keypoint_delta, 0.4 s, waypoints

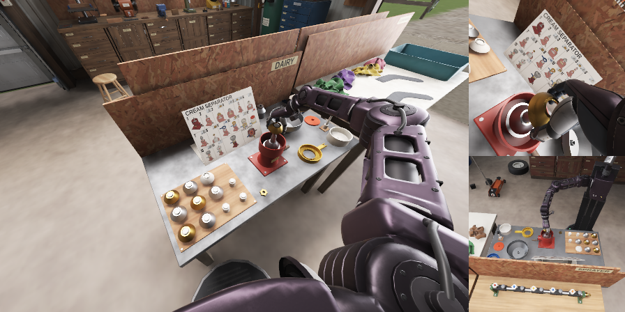R 187 461 541, 7 100 -5, -74 9 67, 57, tips 12 5 105, 20 77 105, 5 72 104, -8 35 48, -18 34 43. Base. Head -18 50. Camera 681, 0 77 64, 100 0 0

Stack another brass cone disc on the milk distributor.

R500523499488502511510500491t501511500i499493501m500499500r500500500l500500500
